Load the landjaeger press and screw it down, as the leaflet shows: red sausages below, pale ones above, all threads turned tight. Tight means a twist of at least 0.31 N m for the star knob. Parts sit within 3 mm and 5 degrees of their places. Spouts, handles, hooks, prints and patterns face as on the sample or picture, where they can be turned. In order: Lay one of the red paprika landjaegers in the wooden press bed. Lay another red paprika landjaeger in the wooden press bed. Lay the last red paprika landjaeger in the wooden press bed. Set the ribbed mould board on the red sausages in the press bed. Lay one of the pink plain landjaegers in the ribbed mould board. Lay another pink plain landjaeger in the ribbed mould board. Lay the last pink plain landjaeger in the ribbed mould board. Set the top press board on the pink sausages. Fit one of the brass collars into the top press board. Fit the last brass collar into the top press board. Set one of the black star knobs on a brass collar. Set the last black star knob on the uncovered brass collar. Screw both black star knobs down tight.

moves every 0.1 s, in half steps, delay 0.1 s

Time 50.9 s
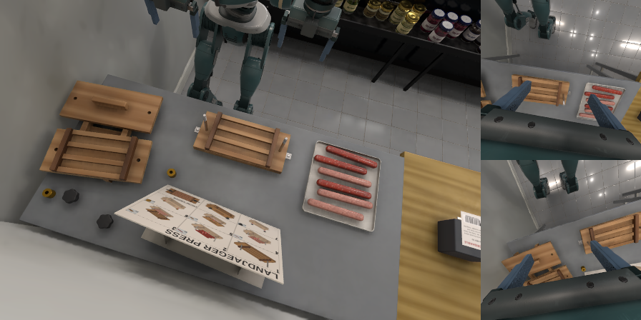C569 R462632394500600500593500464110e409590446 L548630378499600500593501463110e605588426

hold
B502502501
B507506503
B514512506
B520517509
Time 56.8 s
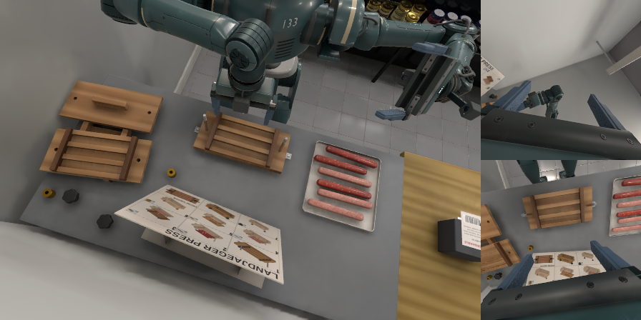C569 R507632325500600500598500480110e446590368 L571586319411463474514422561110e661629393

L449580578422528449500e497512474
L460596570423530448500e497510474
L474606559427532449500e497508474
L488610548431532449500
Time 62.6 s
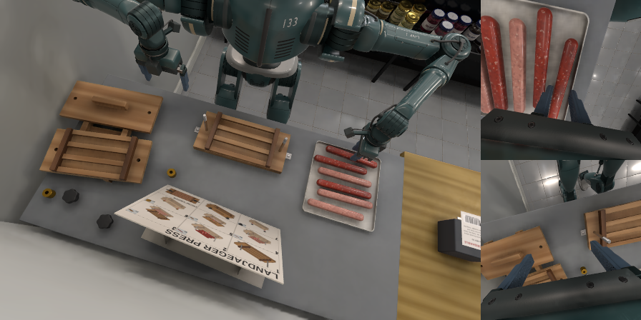C569 R452661370501600499596499472110e396619420 L612700330500600500536500593031e660635386

L498522499
hold
L500500500499500502500
hold
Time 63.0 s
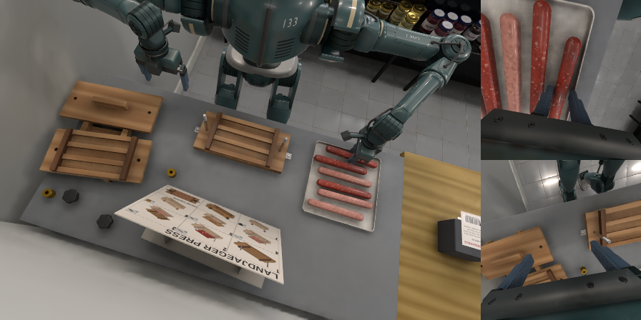C569 R452661370501600499596499472110e396619420 L611705330500600500536500593031e660635385

hold
hold
L500500500500500500497
hold
L500500500500500500497
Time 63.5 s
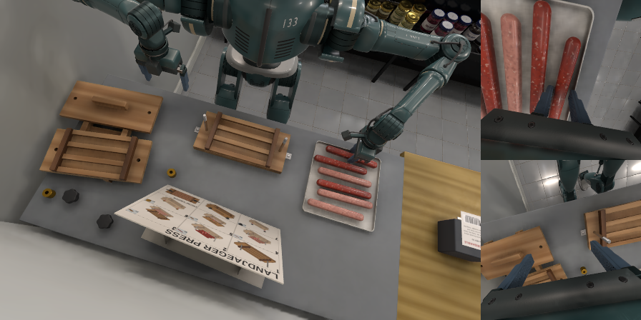C569 R452661370501600499596499472110e396619420 L611704330500600499536501593029e660635386

hold
L500500500500500500497
hold
L500500500500500500497
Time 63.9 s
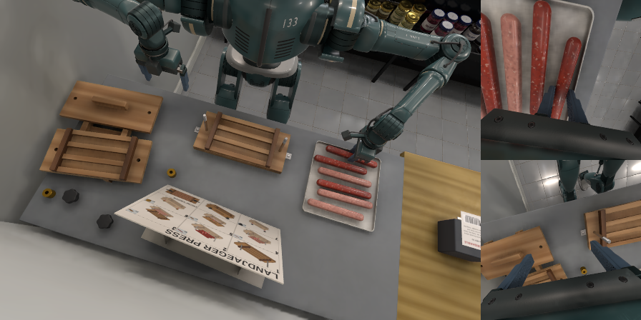C569 R452661370501600499596499472110e396619420 L611704330499600499536501593024e660635386

hold
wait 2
L500472500
L496442500
L474426499
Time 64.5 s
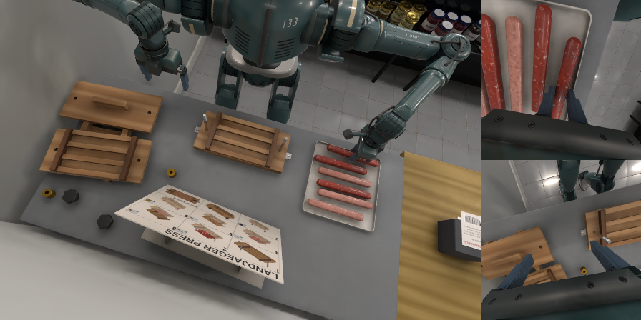C569 R452661370501600500596499472110e396619420 L611700330499600499536501593023e660635386

L450422498
L430432498501498498500
L417444498
L412448498500498500500
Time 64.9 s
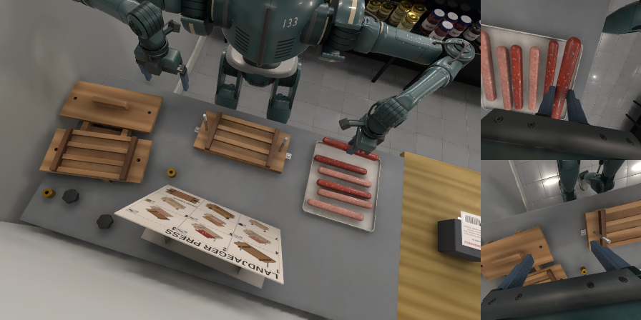C569 R452661370501600499596499472110e396619420 L599685330500600500535500594023e658633379

L411448500e458466420
L410450499500498500500e452460419
L408452498500496500500e446456423
L405462499
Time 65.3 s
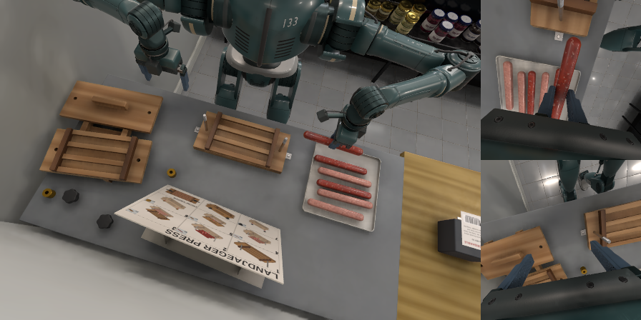C569 R452661370500600499596499472110e396619420 L579673329501600500534500594023e649625361

L402472502499498502500
L398482504499498502500
L397492506
L396498508500498500500e408472442
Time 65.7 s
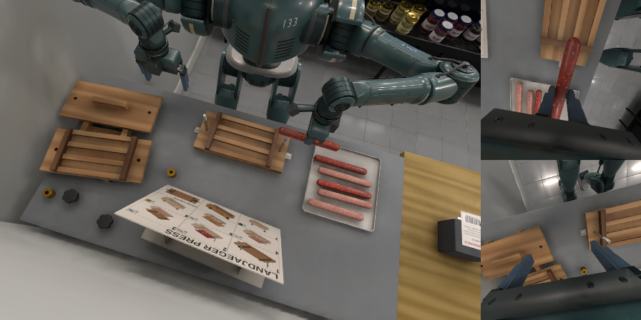C569 R452661370500600499596499472110e396619420 L557668330500600499532501595023e633618345

L397498506e403474451
L397496506499498502500e402480460
L397498506501498503500e405486468
L396498508501498503500
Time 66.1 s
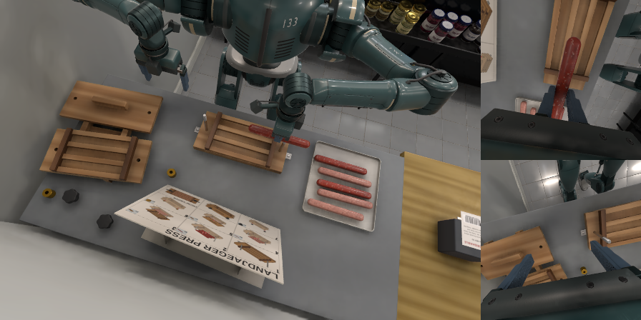C569 R452661370500600500596499472110e396619420 L534667332500600499531500595023e612612333

L399502507500498500500
L411522506
L427542505499498502500
L457550502
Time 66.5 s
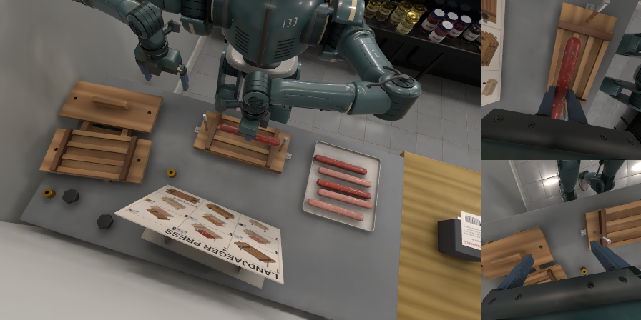C569 R452661370501600499596499472110e396619420 L513670333501600500529500596023e590611328

L485546499
L498528499
L502510501
hold
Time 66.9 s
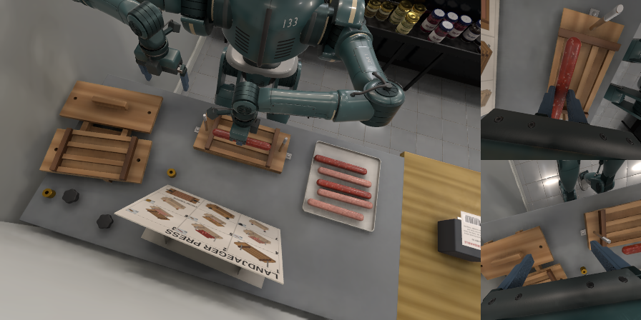C569 R452661370501600499596499472110e396619420 L509678333500600500529500596023e584616327

hold
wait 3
L500522500
L501544498
L500558500
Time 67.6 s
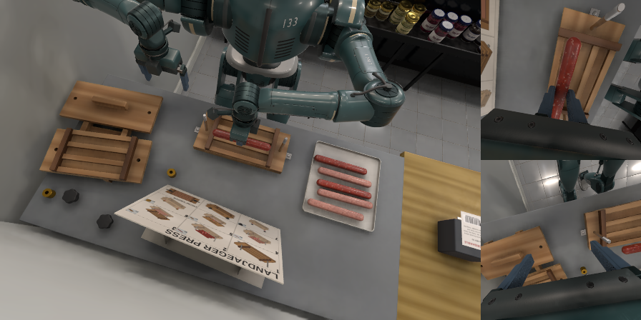C569 R452661370501600499596499472110e396619420 L509680333500600500529501596023e584617327

L498560499e495524496
L500554500
L501542498
L500532500
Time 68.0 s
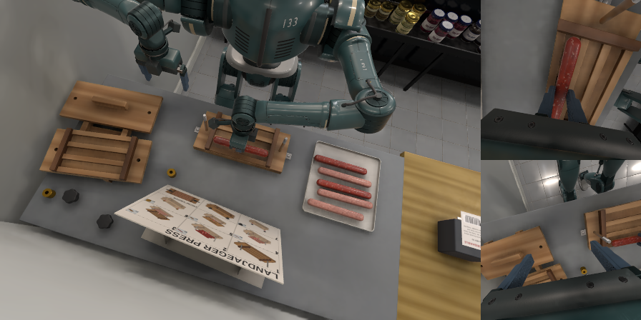C569 R452661370501600499596499472110e396619420 L509693333500600500529500596023e582623326

L500526500
L500516500
hold
hold
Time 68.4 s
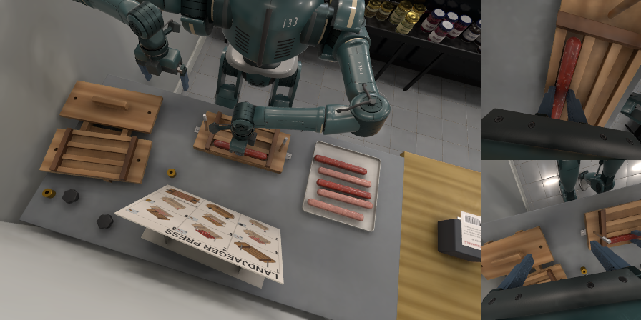C569 R452661370501600499596499472110e396619420 L509699333500600500528500596023e582626325

L500500500500500500507
hold
hold
hold
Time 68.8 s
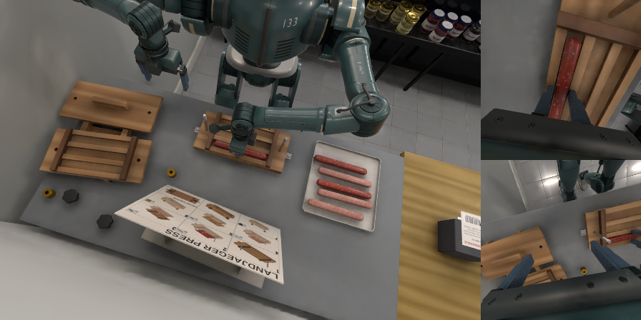C569 R452661370501600499596499472110e396619420 L509699333500600500528500596030e582626325

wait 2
L503470499
L509440500
L532428498
L558428495
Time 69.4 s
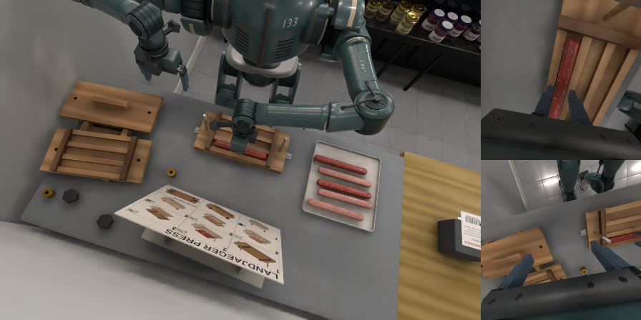C569 R452661370501600499596499472110e396619420 L510692333500600500528500596030e584623326

L579436493
L588446491
L593452491
L596456493e596482535
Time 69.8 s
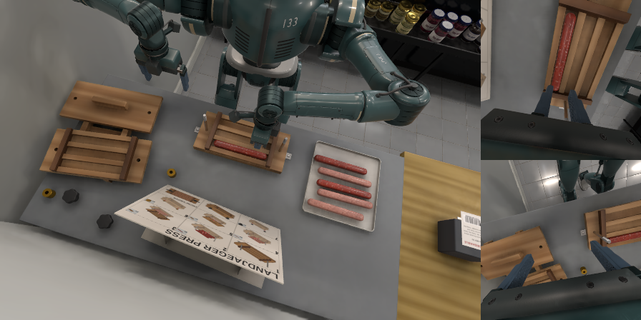C569 R452661370501600499596499472110e396619420 L526678331499600499529501596030e601616329

L599472492501502498500e594490540
L602488491
L605502490
L605512490
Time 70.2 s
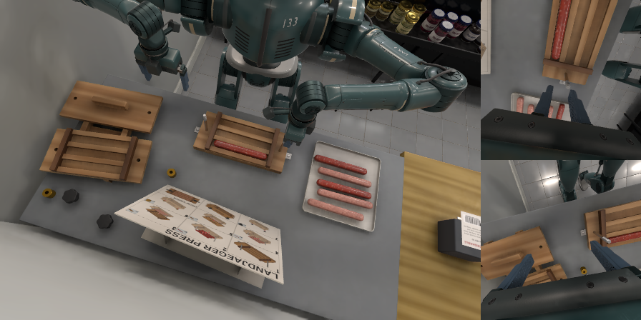C569 R452661370501600499596499472110e396619420 L548671330499600500529501596030e623615338

L605518490
L603520489
L600518490
L595516492
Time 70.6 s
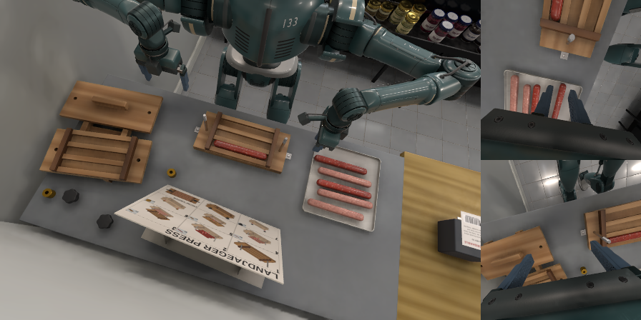C569 R452661370501600499596499472110e396619420 L571675327499600500529501596030e642622352

L577514492
L554510493
L528506498
hold
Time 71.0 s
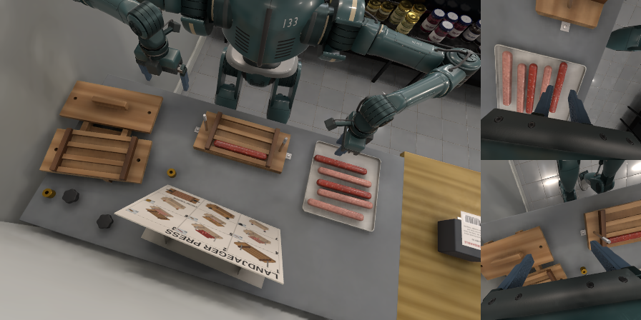C569 R452661370501600499596499472110e396619420 L588678326500600500529501596030e652628365

L500500500
hold
hold
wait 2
L513518495
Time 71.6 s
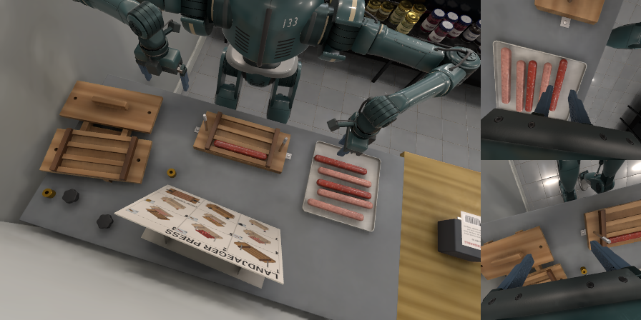C569 R452661370501600499596499472110e396619420 L589678326500600500529500596030e653628366

L529538490
L537554487
L540560486
L532556489500502500500
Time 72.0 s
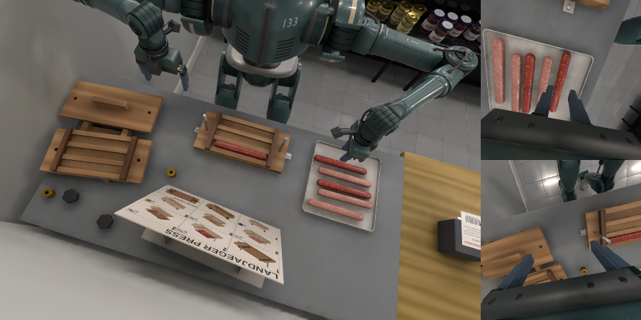C569 R452661370501600499596499472110e396619420 L597689323500600500529500596030e655631371

L521548492
L511544496
L505542498
L501540498
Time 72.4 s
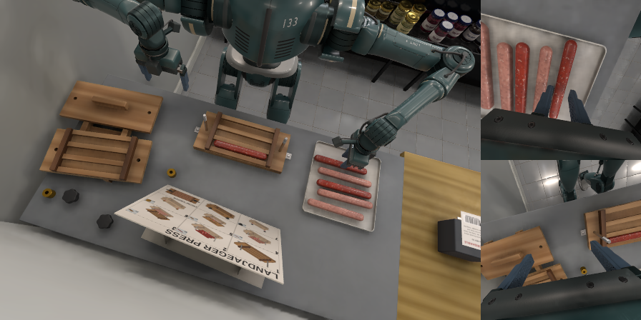C569 R452661370501600499596499472110e396619420 L600698322500600500530500595030e656633372

L500536500
L500522500
L500506500
hold
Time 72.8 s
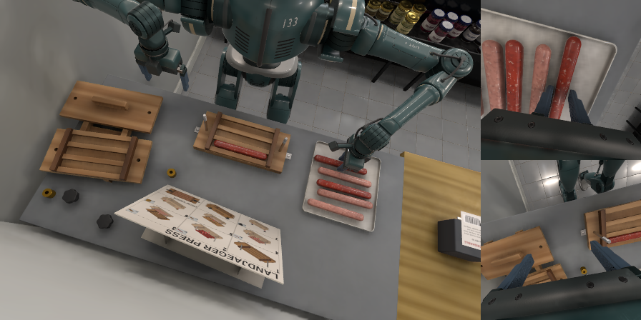C569 R452661370501600499596499472110e396619420 L600704322500600500530500595030e655634371

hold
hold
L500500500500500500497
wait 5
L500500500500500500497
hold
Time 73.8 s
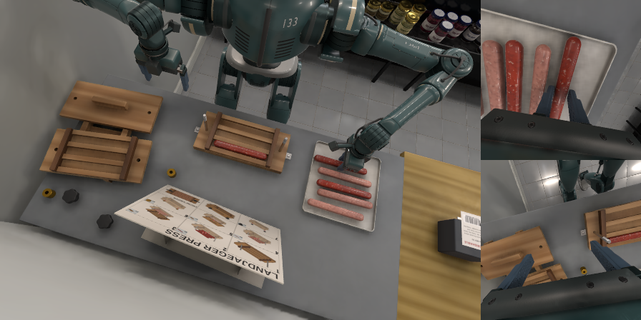C569 R452661370501600499596499472110e396619420 L600704322500600500530500595027e655634371

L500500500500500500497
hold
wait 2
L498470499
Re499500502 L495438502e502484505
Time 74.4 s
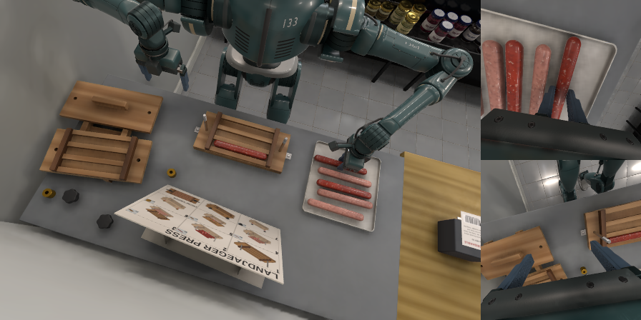C569 R452661370501600499596499472110e396619420 L600703322500600500530500595023e655634371

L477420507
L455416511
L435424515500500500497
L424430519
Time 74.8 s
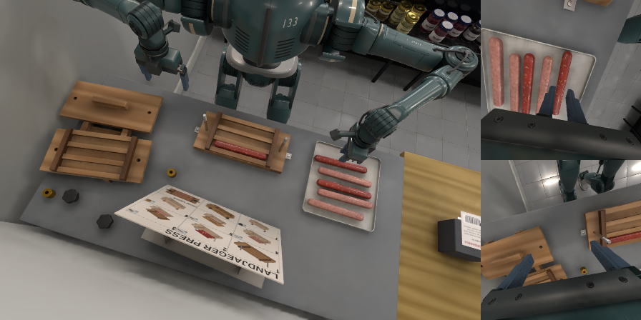C569 R452661370501600500596499472110e396619420 L591684324500600499530501595019e653629367

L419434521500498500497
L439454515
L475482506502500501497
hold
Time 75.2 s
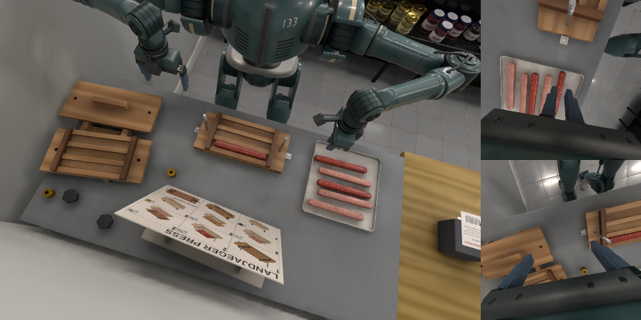C569 R452661370501600499596499472110e396619420 L578674327500600499529501596013e648624358

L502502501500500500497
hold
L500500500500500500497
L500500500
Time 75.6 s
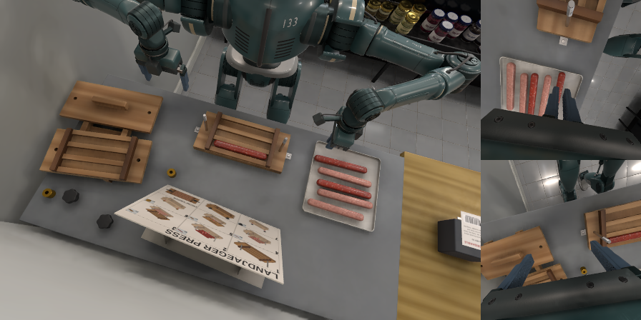C569 R452661370501600499596499472110e396619420 L578674328500600499529501596005e647624358

L500500500500500500497
L510504498500500500528
L534512494
L549516490
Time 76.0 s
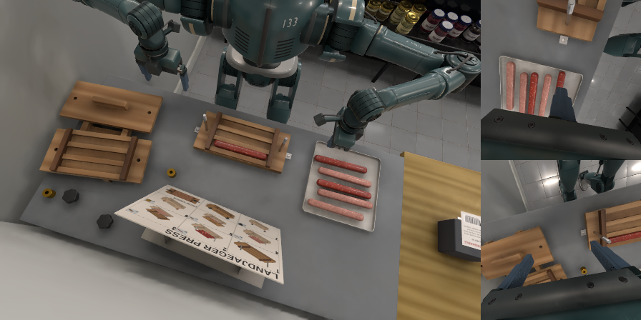C569 R452661370501600499596499472110e396619420 L580675327500600499530501596002e648625358

L549516490
L535512492
L517506497
hold
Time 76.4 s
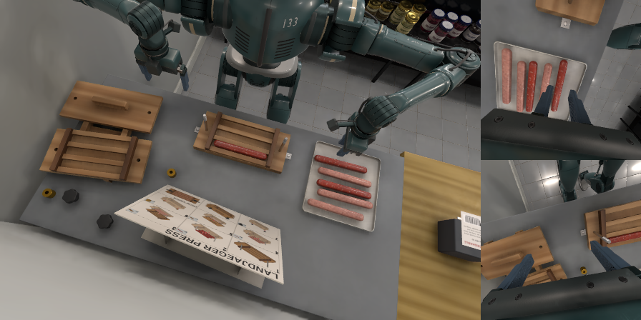C569 R452661370501600499596499472110e396619420 L589678325500600500529501596031e653628366

hold
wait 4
L512520497
L528540493500498500500
L540554490
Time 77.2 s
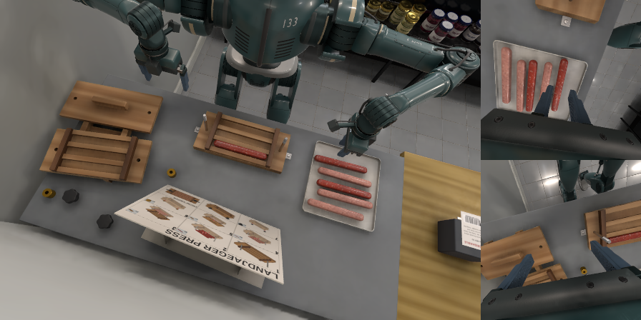C569 R452661370501600499596499472110e396619420 L590679325500600499529501596031e653629367

L541558489500496500500
L530556492
L520548496500498500500
L512544497
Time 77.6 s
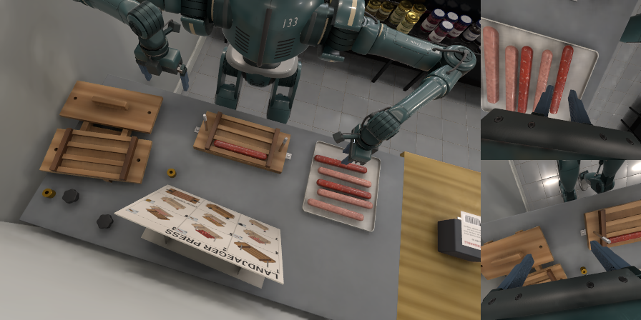C569 R452661370501600499596499472110e396619420 L598692323500600500527500596031e656632372

L505544498
L501542498
L500536500
L500520500
